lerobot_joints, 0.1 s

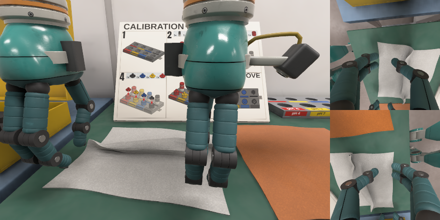R joints 114 48 -89 125 -88 75 110, 357 -47 875, 1 -1 -100, -99 17 -1, 29, tips 0 -24 145, 12 22 146, -12 23 146. L joints 110 65 -89 127 -88 75 76, 383 134 878, 0 0 -100, 99 -17 0, 28, tips 0 23 146, 12 -22 147, -12 -22 147. Torso joints 425. Base. Head 0 20. Camera 195 0 999, 94 0 -34, 0 -100 0
{"right_j1.pos": 114.0, "right_j2.pos": 48.3, "right_j3.pos": -88.5, "right_j4.pos": 124.6, "right_j5.pos": -88.4, "right_j6.pos": 75.5, "right_j7.pos": 109.7, "right_grip.pos": 23, "right_thumb_x.pos": 0.0, "right_thumb_y.pos": -23.5, "right_thumb_z.pos": 145.2, "right_index_x.pos": 11.5, "right_index_y.pos": 22.3, "right_index_z.pos": 146.4, "right_middle_x.pos": -11.5, "right_middle_y.pos": 22.5, "right_middle_z.pos": 146.3, "left_j1.pos": 110.4, "left_j2.pos": 64.7, "left_j3.pos": -88.9, "left_j4.pos": 127.3, "left_j5.pos": -87.6, "left_j6.pos": 75.1, "left_j7.pos": 76.1, "left_grip.pos": 22, "left_thumb_x.pos": 0.0, "left_thumb_y.pos": 23.0, "left_thumb_z.pos": 145.7, "left_index_x.pos": 11.5, "left_index_y.pos": -21.8, "left_index_z.pos": 146.7, "left_middle_x.pos": -11.5, "left_middle_y.pos": -22.1, "left_middle_z.pos": 146.6, "t1.pos": 424.9, "forward.pos": 0.0, "left.pos": 0.0, "turn_left.pos": 0.0, "pan.pos": -0.1, "tilt.pos": 20.1}

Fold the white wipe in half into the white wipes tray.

{"right_j1.pos": 113.8, "right_j2.pos": 48.2, "right_j3.pos": -88.6, "right_j4.pos": 124.4, "right_j5.pos": -88.4, "right_j6.pos": 75.4, "right_j7.pos": 109.5, "right_grip.pos": 23, "right_thumb_x.pos": 0.0, "right_thumb_y.pos": -24.2, "right_thumb_z.pos": 145.6, "right_index_x.pos": 11.5, "right_index_y.pos": 22.9, "right_index_z.pos": 147.0, "right_middle_x.pos": -11.5, "right_middle_y.pos": 23.0, "right_middle_z.pos": 146.3, "left_j1.pos": 110.2, "left_j2.pos": 64.4, "left_j3.pos": -89.0, "left_j4.pos": 127.0, "left_j5.pos": -87.8, "left_j6.pos": 75.0, "left_j7.pos": 76.1, "left_grip.pos": 22, "left_thumb_x.pos": 0.0, "left_thumb_y.pos": 23.1, "left_thumb_z.pos": 146.1, "left_index_x.pos": 11.5, "left_index_y.pos": -22.1, "left_index_z.pos": 146.8, "left_middle_x.pos": -11.5, "left_middle_y.pos": -21.5, "left_middle_z.pos": 146.4, "t1.pos": 424.9, "forward.pos": 0.1, "left.pos": 0.0, "turn_left.pos": 0.0, "pan.pos": 0.0, "tilt.pos": 20.1}
